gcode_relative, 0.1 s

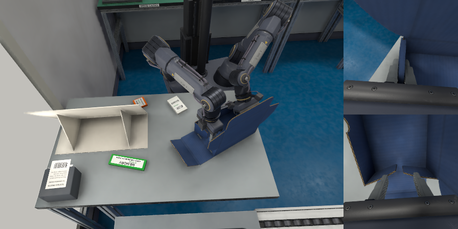R 509 -175 80, 1 1 -100, 97 25 1, 53. L 488 47 32, 57 15 -80, 26 -97 0, 9. Base. Camera 946 -422 891, -58 13 -81, 26 96 -4

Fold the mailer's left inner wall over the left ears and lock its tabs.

T1 G91 G1 X0.0 Y0.0 Z0.0 A0.0 B0.0 C0.0 S53.5
T2 G91 G1 X-0.4 Y0.6 Z-3.7 A0.0 B0.0 C0.0 S5.3
